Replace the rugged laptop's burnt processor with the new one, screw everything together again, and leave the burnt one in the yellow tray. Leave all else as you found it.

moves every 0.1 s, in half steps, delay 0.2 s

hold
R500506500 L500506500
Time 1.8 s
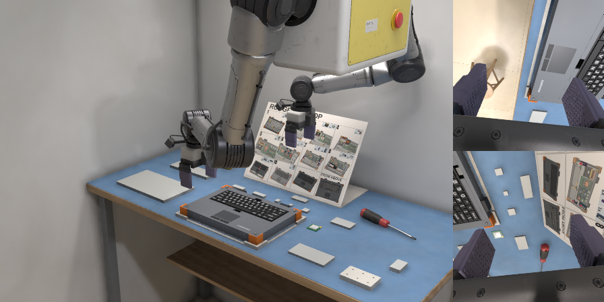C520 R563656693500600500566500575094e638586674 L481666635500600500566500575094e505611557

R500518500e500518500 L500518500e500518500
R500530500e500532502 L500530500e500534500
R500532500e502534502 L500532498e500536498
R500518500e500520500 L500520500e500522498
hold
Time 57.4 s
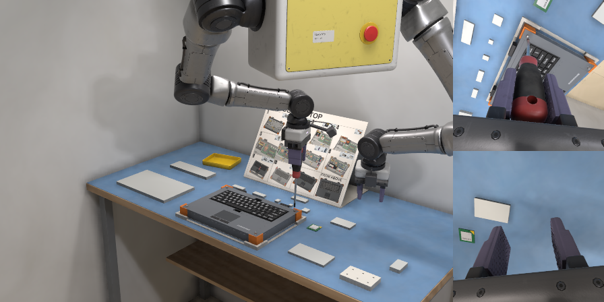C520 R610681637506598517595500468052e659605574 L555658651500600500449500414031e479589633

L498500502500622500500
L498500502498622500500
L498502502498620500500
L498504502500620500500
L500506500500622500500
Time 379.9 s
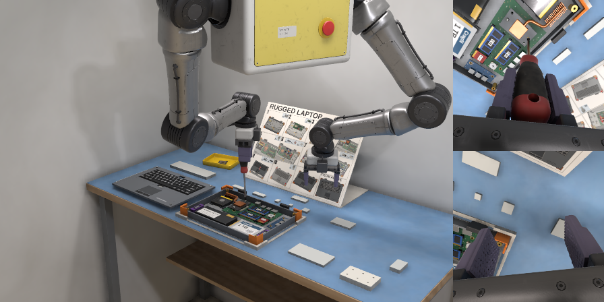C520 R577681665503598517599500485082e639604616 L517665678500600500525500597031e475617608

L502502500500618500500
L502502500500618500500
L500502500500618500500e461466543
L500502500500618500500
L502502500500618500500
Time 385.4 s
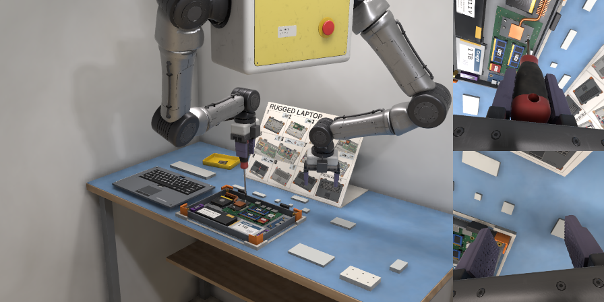C520 R577681665503598517599500485082e639604616 L517662678500600500544500590031e468614613

L502508498502378500500
L502508498500386502500
L502504498500430502500e538506481
L500500500500474502500
hold
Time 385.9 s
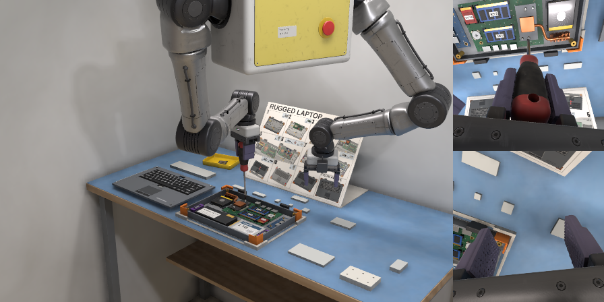C520 R577681665503598517599500485082e639604616 L517663677500600499442501582031e484619603

hold
L502508500
L502514500502502498500
L500512500502510498500
L500506500500526500500
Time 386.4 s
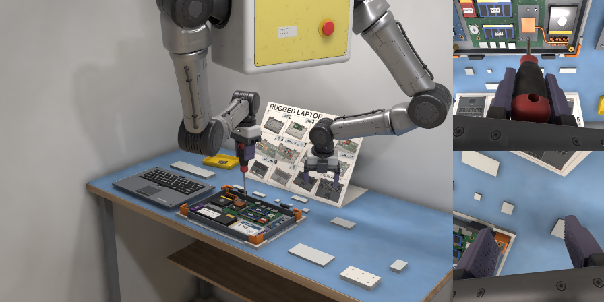C520 R577681665503598517599500485082e639604616 L517664677500600500439500579031e485619602

L500502502498564500500
L502502502500600500500e445488531
L502502500500618500500
L502502500500620500500
L502502502500620500500e444478539
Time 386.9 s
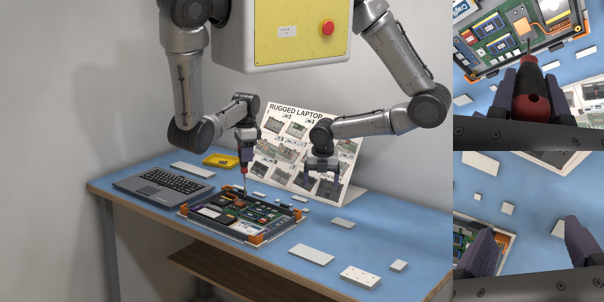C520 R577681665502598517599500485082e639604616 L517665678500600500490500599031e479618606

L502502502500622500500
L500502500500622498500
L502502500500622500500
L502502500500620500500e461466543
L502502500500622500500
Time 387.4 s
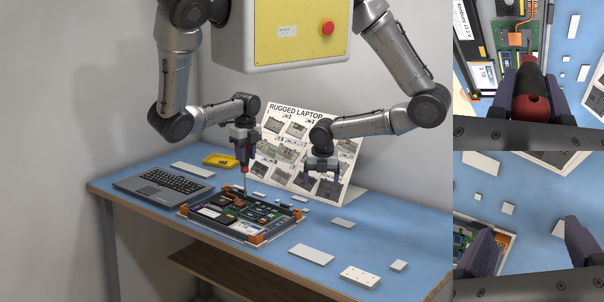C520 R577681665502598517599500485082e639604616 L517665678500600500585500553031e465612616

L502502500500622500500
L502502500500622500500
L502502500500622500500e477462543
L502502498500620500500
L502502498500620502500
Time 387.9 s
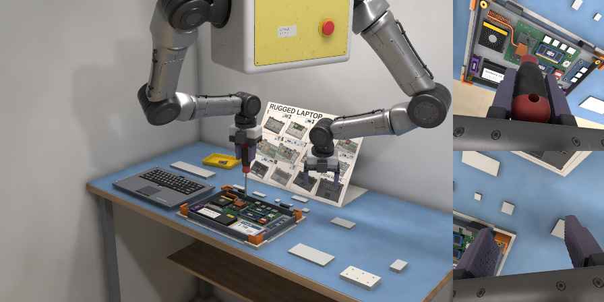C520 R577681665503598517599500485082e639604616 L517665678500600500584500446031e456603626

L502502498500622502500
L500502500500622500500
L500502498500622500500e494458537
L500502498500622502500
L502502500500622502500
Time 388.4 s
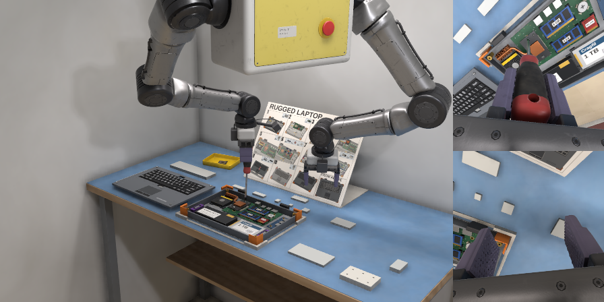C520 R577681665503598517599500485082e639604616 L517665678501600499488500401031e452593636

L500502500500622502500
L500502498502620500500
L500502500502620500500e508460531
L500502500500622500500
L500502502500622502500
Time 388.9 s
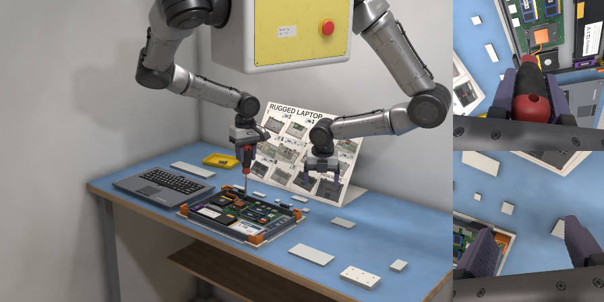C520 R577681665503598517599500485082e639604616 L517665677500600500405500467031e452582645

L502502500502622502500
L500502500502622500500
L500502500502612500500
L502502502502572500500
L502502502
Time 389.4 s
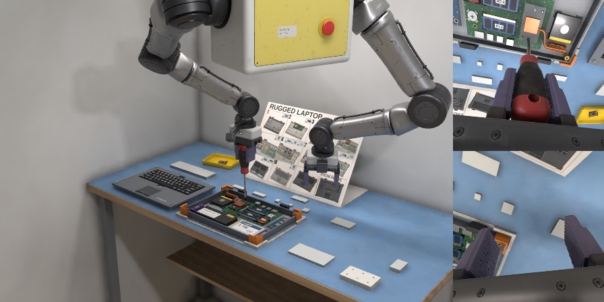C520 R577681665503598517599500485082e639604616 L517665677500600499429501571031e455573652

hold
hold
L502492500502492500500
L500484500502478500500
L500484500500438500500e492502497
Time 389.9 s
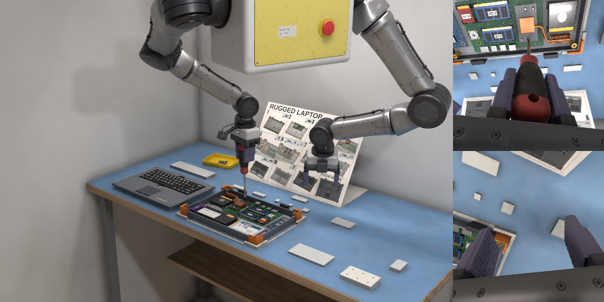C520 R577681665503598517599500485082e639604616 L517665677500600500446500584031e456570653

L502490500500400500500
L504494498500382500500
L502496498500378500500
L502496500500378500500
L502496500500378500500
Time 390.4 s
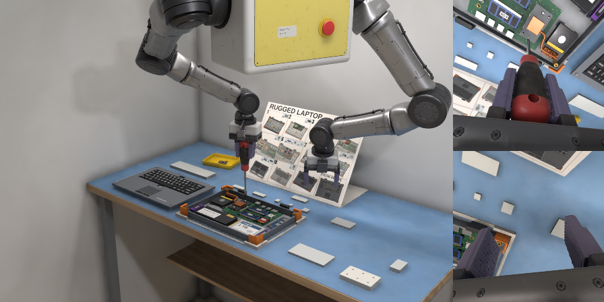C520 R577681665503598517599500485082e639604616 L517662677500600500403500524031e452573651

L502496500502378500500
L502500502502378500500e497534474
L502500502500378500500
L502500502500378500500
L500500500500380500500
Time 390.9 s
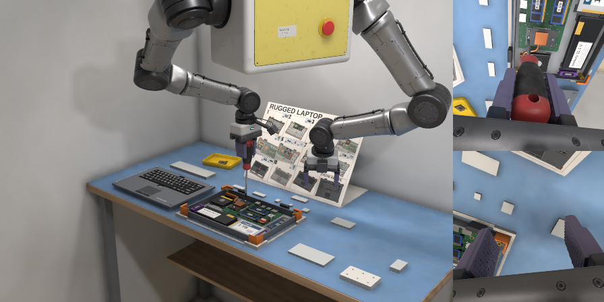C520 R577681665503598517599500485082e639604616 L518662677500600500437500422031e450583644

L500500502500380500500
L500500502500378500500
L500502502500378500500e510536469
L500502500500378502500
L498500502500380502500
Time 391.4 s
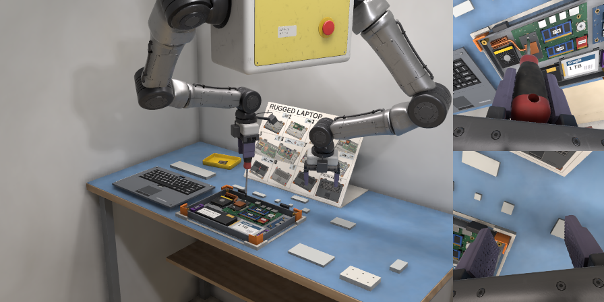C520 R577681665503598517599500485082e639604616 L518662678500600500543500410031e451594634

L500500502502380500500
L498500500502378500500
L498500500502378500500e525536461
L500500500500378500500
L500498500500380500500
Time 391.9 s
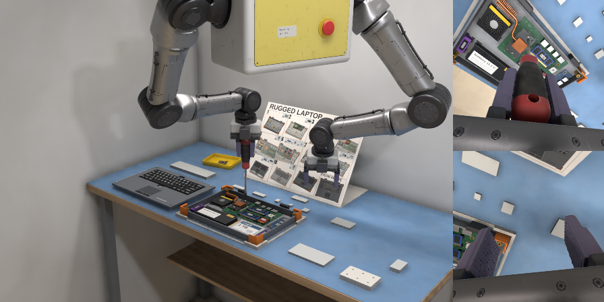C520 R577681665503598517599500485082e639604616 L517662678500600500600500500031e457605624

L498500498500380500500
L498500498502378502500e541530459
L500500498502378502500
L500502500502378500500
L500506498500378500500e556520461
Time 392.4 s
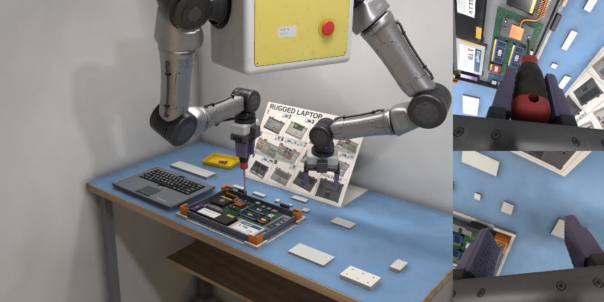C520 R577681665503598517599500485082e639604616 L517662678500600500544500590031e467613614

L502508498500380500500
L502506498500388502500
L502504498500428502500
hold
L498498502502496500500
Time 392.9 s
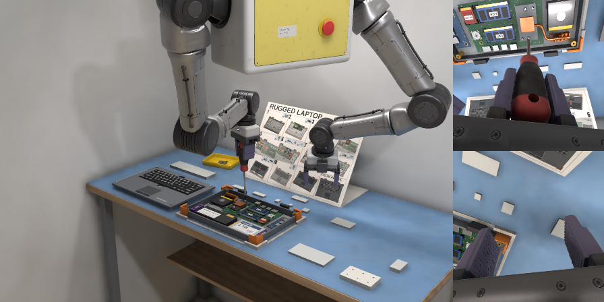C520 R577681665503598517599500485082e639604616 L517663677500600499443500582031e482619603

Le492500503
hold
hold
L502508500
L502516500500502500500
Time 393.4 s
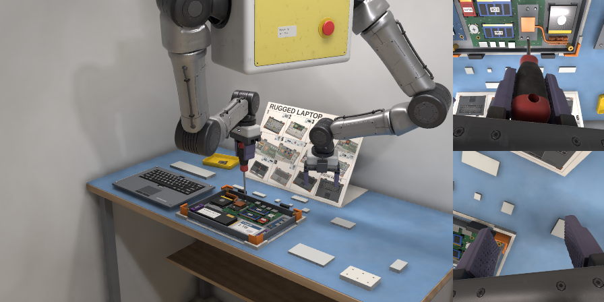C520 R577681665503598517599500485082e639604616 L516663677500600500439500579031e484619603

L500514500500510500500
L500506500500526500500
L500502500500564500500
L502502502500600500500e447488531
L500502502500618500500
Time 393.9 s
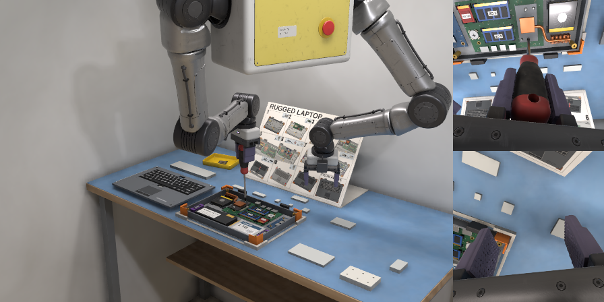C520 R577681665503598517599500485082e639604616 L517665678500600500451500587031e483619603

L500502502500622500500
L502502500500622500500e445476541
L502502500500622500500
L500502500500620498500
L502502500500622500500
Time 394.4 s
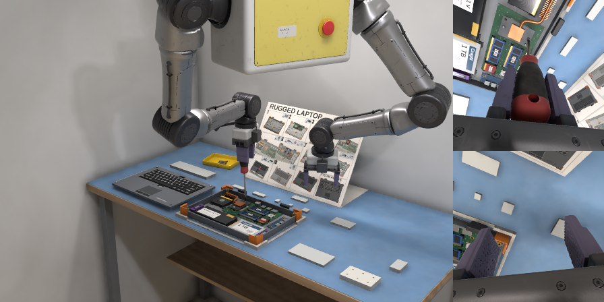C520 R577681665502598517599500485082e639604616 L517665678500600500554500584031e469614612

L502502500500622500500e463466545
L502502500500620500500
L502502500500620500500
L502502500500622500500
L502502500500622500500e481460543
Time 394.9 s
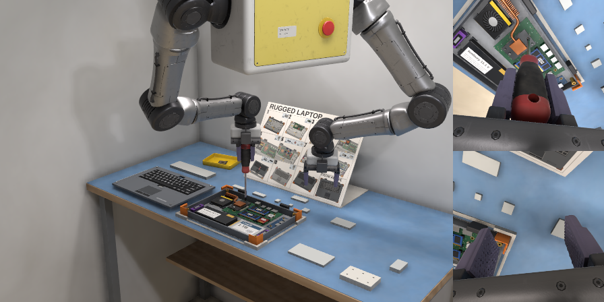C520 R577681665502598517599500485082e639604616 L517665678500600500599500488031e458606623

L502502498500622500500
L502502498500620502500
L502502498500620502500
L500502500500622500500
L500502500500622500500e494458537
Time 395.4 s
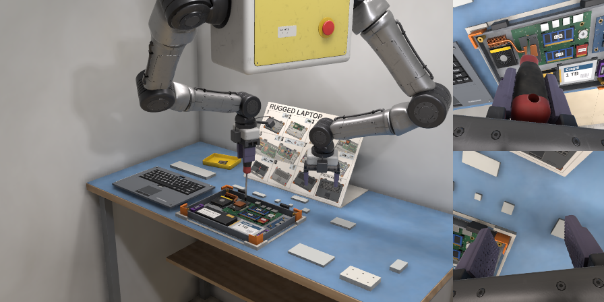C520 R577681665503598517599500485082e639604616 L517666678500600500532500405031e453596633

L500502500500622502500
L502502498500620502500
L500502498500622500500
L500502500500622500500
L500502500500622500500e510460531
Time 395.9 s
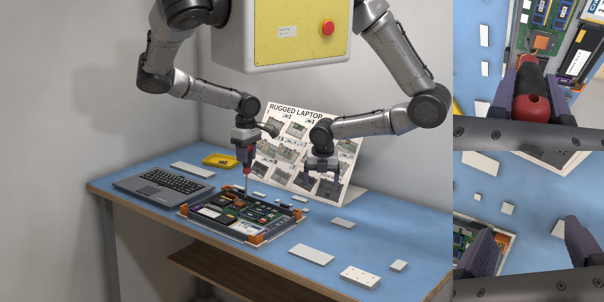C520 R577681665503598517599500485082e639604616 L517666677500600500429500430031e452585643

L500502500502622500500
L500502500502622500500
L502502500502622502500
L502502502502620502500
L500502502500612500500
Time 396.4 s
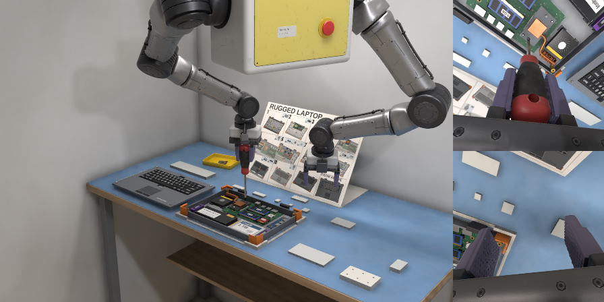C520 R577681665503598517599500485082e639604616 L517666677500600499406501534031e453575650

L500502502500572500500
hold
hold
L500502500502500500500
hold
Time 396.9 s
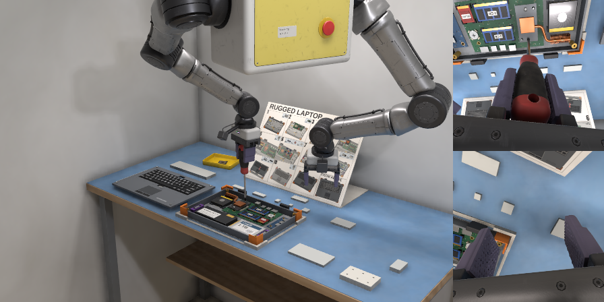C520 R577681665503598517599500485082e639604616 L517666677500600500446500584031e456570654

hold
L500492502500490500500
L500484500500476500500e494490503
L500484500502438500500
L502490500502400500500
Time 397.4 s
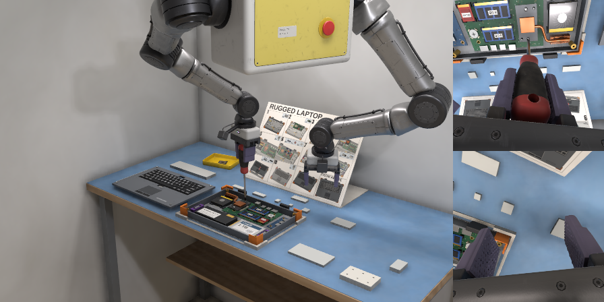C520 R577681665503598517599500485082e639604616 L517665677500600500443500582031e456570654

L504494498500382500500
L504496498500378500500
L502496500500378500500
L500496500500378500500e489530477
L502498502502378500500
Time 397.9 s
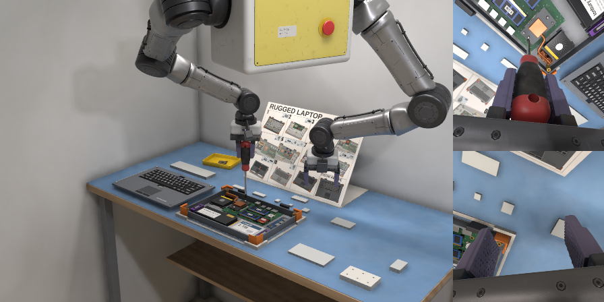C520 R577681665503598517599500485082e639604616 L517662677500600500400500502031e452575650

L502498502502378500500
L502500500500378500500
L502500500500378500500
L502502502500380500500e503538471
L500500502500378500500
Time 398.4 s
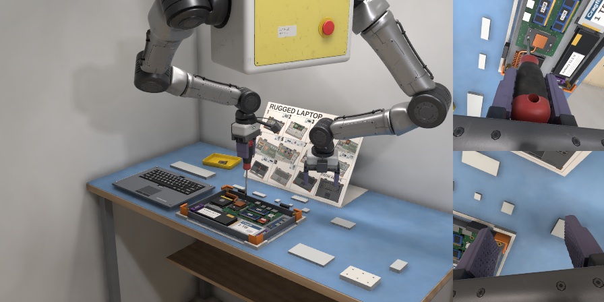C520 R577681665503598517599500485082e639604616 L518662677500600500456500410031e450584643

L500500504502378500500
L500500502502378500500
L500500500500380500500
L498500500500378500500e516536466
L498500502500378500500
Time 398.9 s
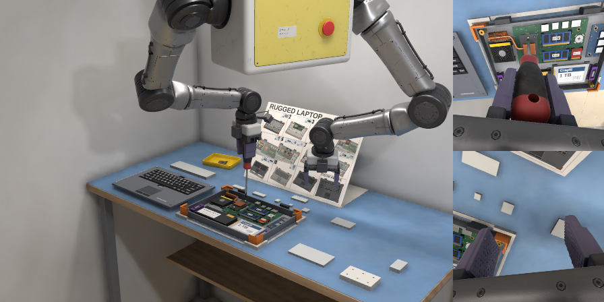C520 R577681665503598517599500485082e639604616 L518662678500600500562500421031e452595634

L500500502502378500500
L500500500500378500500
L500500500500380500500e528534462
L498500500500378500500
L498500498502378502500
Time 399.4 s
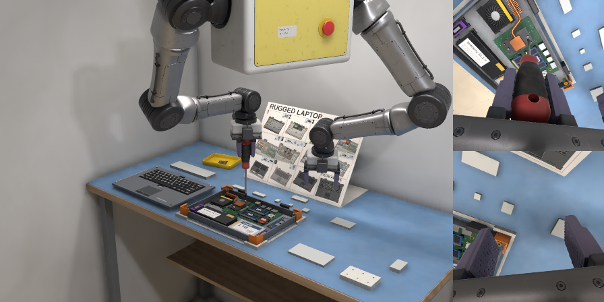C520 R577681665503598517599500485082e639604616 L517662678500600499598500522031e458606623

L500500496502378502500
L500500498500380500500e546526460
L500502500500378500500
L500506500500378502500e554522461
L502508496502378502500
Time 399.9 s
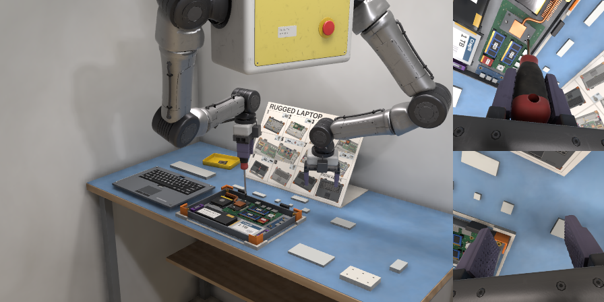C520 R577681665503598517599500485082e639604616 L517662678500600500523500597031e468614612

L502506498502388500500
L502504498500428500500e536508480
hold
hold
hold
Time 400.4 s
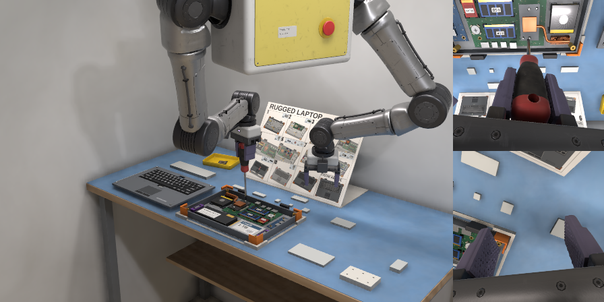C520 R577681665503598517599500485082e639604616 L517664677500600500439500579031e482619603

L500506500
L500514500
L500514500500510500500
L502506500500526500500
L500502502500562500500
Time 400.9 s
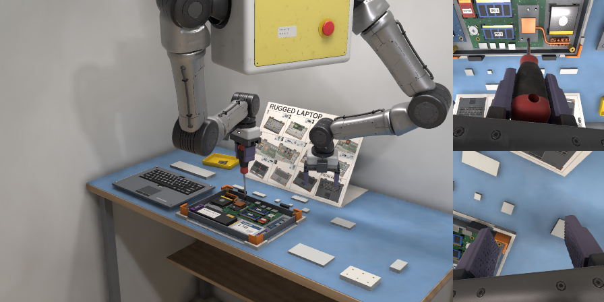C520 R577681665503598517599500485082e639604616 L517665678500600500440500580031e482619604

L500502502500600500500e449486530
L500502502500618500500
L502502502500622500500
L502502500500622500500e446476541
L502502500500622500500
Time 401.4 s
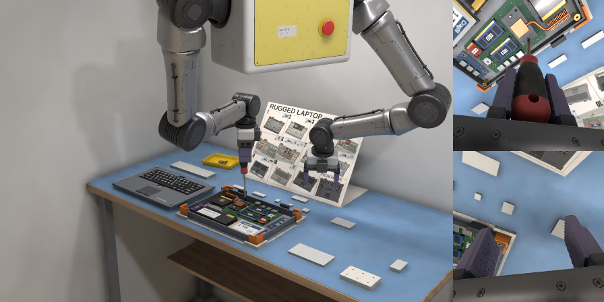C520 R577681665502598517599500485082e639604616 L517666678500600500512500599031e473616609

L500502500500622498500
L502502500500620500500e461466541
L502502500500620500500
L502502500500622500500
L502502500500622500500
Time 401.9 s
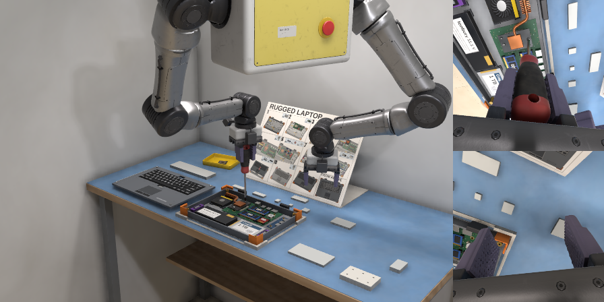C520 R577681665502598517599500485082e639604616 L517666678500600500595500532031e461609620

L502502500500622500500e479462543
L502502500500622500500
L502502498500620500500
L502502498500620502500
L502502498500622502500e493460539
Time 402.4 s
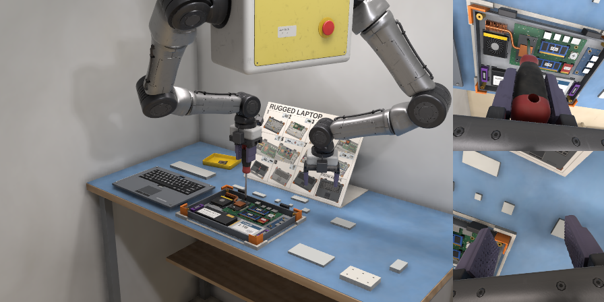C520 R577681665502598517599500485082e639604616 L517666678501600500570499428031e454599630

L500502500500622500500
L500502498500622500500
L502502498500622502500
L502502500500622502500e506460536
L500502500500620500500
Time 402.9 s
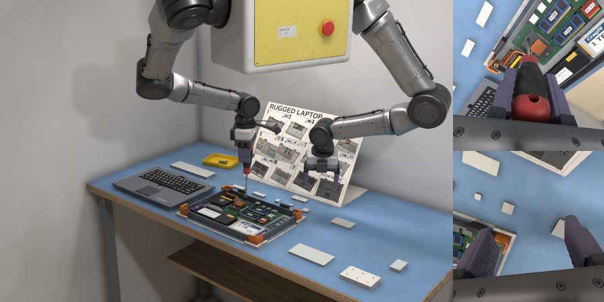C520 R577681665503598517599500485082e639604616 L517666678501600500466500406031e451589640

L500504498502622500500
L500504498502622500500
L500504500502620502500
L500504500500620502500e517462528
L500504502500622500500
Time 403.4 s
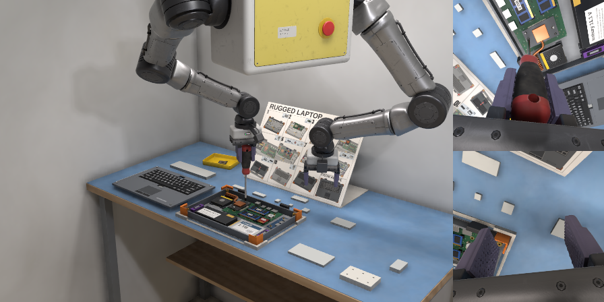C520 R577681665503598517599500485082e639604616 L517666677500600499401500489031e452579648

L500504502500622500500
L502504500502614500500
L502504500502572500500
L502504500502528500500
hold
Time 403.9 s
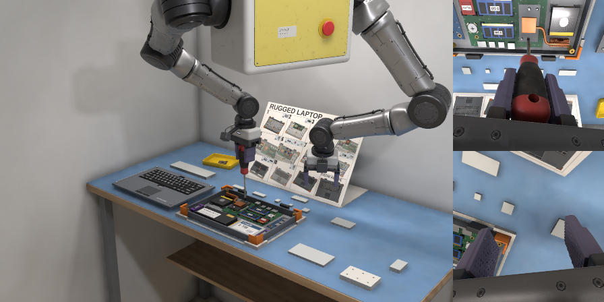C520 R577681665503598517599500485082e639604616 L517666678500600499442501581031e456570654

hold
L500494500502492500500
L500484500502478500500
L500482500500444500500e490498497
L502490500500412500500
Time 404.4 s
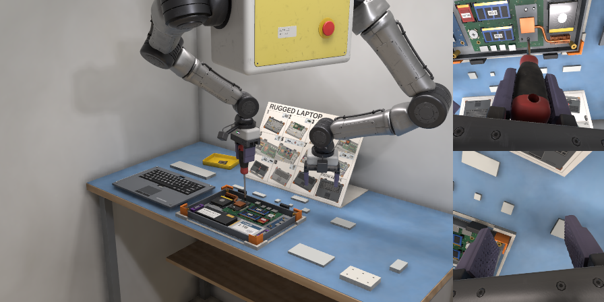C520 R577681665503598517599500485082e639604616 L517665677500600500443500582031e456569654

L504496498500396500500
L504496498500394500500
L502494500500394500500
L502494500502394500500
L502498500502392500500e492528481
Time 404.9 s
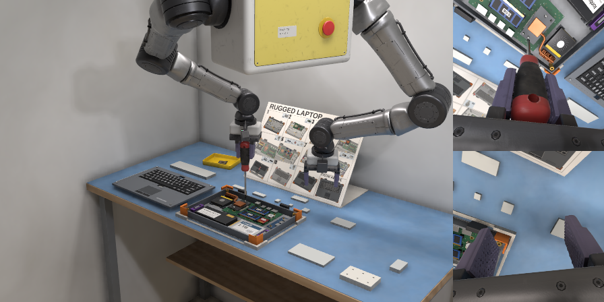C520 R577681665503598517599500485082e639604616 L517663677500600500401500513031e453573651

L502500500500394500500
L502500502500394500500
L500500502500392500500
L500500502500394500500
L500500502500394500500
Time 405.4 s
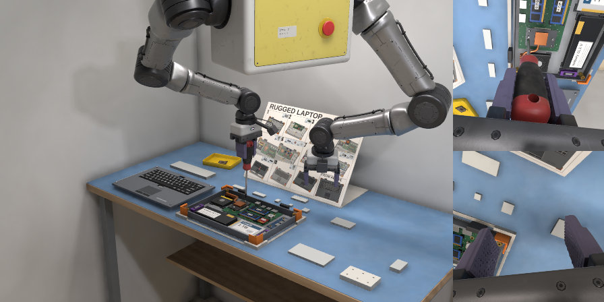C520 R577681665503598517599500485082e639604616 L517662677500600500435500424031e451581645

L500504502500394500500e503532473
L500506500500392500500
L502506502502392500500
L500508500502400502500
L500506500500438500500
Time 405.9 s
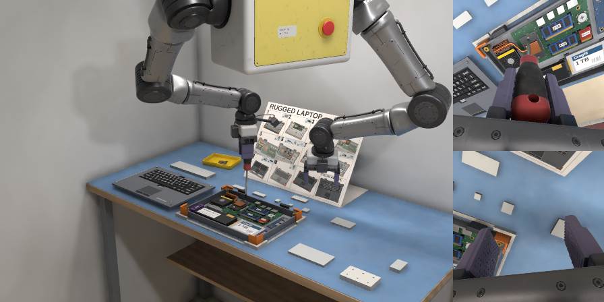C520 R577681665503598517599500485082e639604616 L517663678500600500527500404031e451591638

L500502500500476500500
L498498502
hold
L500500500
L500508500
L500516500500502500500
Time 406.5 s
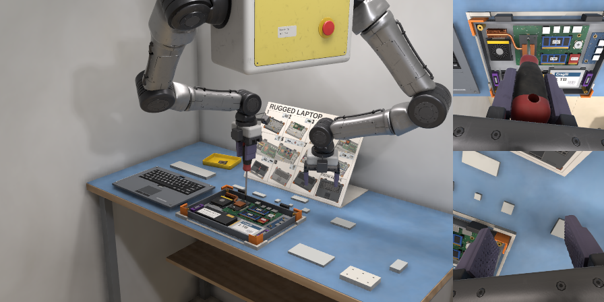C520 R577681665503598517599500485082e639604616 L518664678500600500561500421031e452596633

L502514500500510500500
L502506500500524500500
L500504500500556500500e494480519
L498504498500584498500
L498504498500598500500
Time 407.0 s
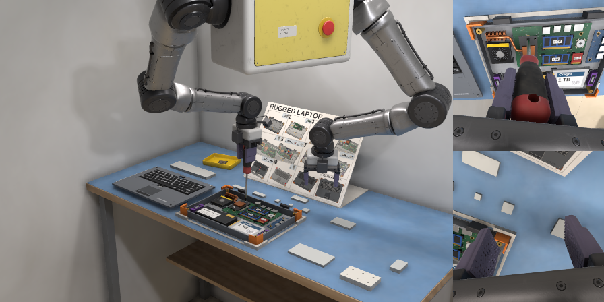C520 R577681665503598517599500485082e639604616 L518666678499600500555500416031e453596634

L500504498500602500500
L500504498500604502500
L500504498500602500500e502464530
L500504498502602500500
L500504498502602500500
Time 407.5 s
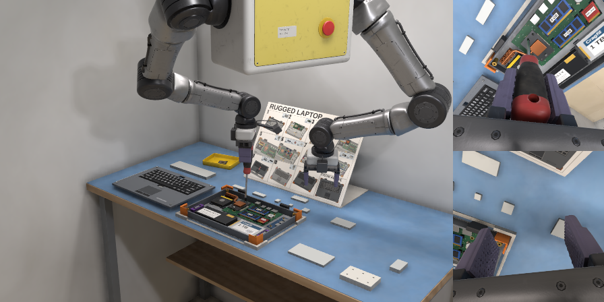C520 R577681665503598517599500485082e639604616 L517666678500600499473499404031e452588641

L500504498502604500500
L500504500502596500500
L500504500502562500500
L500504500502526502500
hold
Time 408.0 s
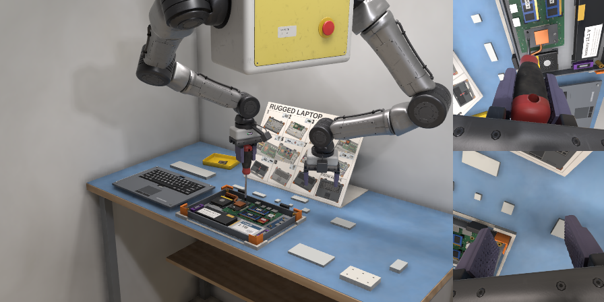C520 R577681665503598517599500485082e639604616 L517666677500600499408500461031e453580647

L500504500502504500500
R500500500500500500512 L500502500
L500490500502498500500
L500472500502492500500
L500442502500492500500
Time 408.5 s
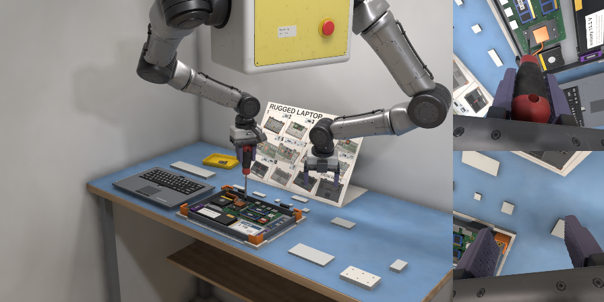C520 R577681665503598517599500485082e639604616 L517666677500600500404500471031e453579648

R496500502 L494428499498494500500e474456515
R481500506502496500500 L469436480
R459500509502490502500 L441456459500498500500
R423500515504482502500 L410478438
R400500524506476501500 L395494428
